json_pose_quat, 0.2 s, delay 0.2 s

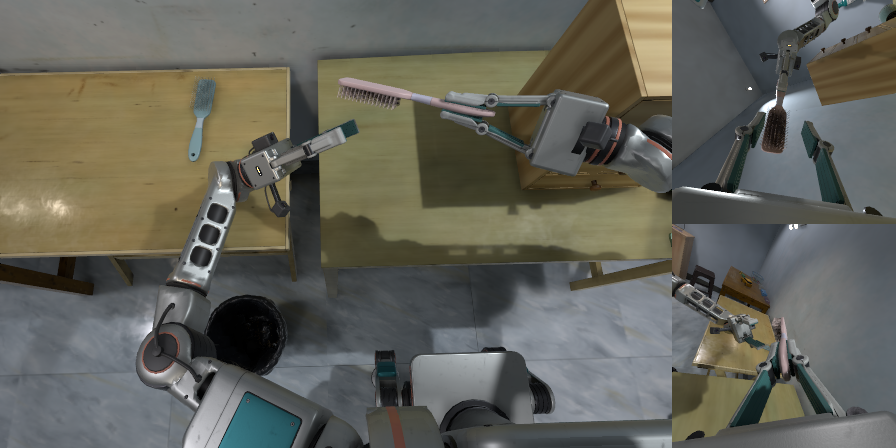R 608 163 1143, 39 91 -16, 70 -18 69, 10. L 619 328 1051, 10 -85 52, 61 -36 -70, 60. Camera 294 346 1649, 27 -1 -96, -3 -100 0
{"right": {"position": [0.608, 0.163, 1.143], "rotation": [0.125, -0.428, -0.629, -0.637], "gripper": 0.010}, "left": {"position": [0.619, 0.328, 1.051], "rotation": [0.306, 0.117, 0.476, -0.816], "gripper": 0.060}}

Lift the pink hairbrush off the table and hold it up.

{"right": {"position": [0.600, 0.168, 1.153], "rotation": [0.139, -0.410, -0.624, -0.651], "gripper": 0.001}}
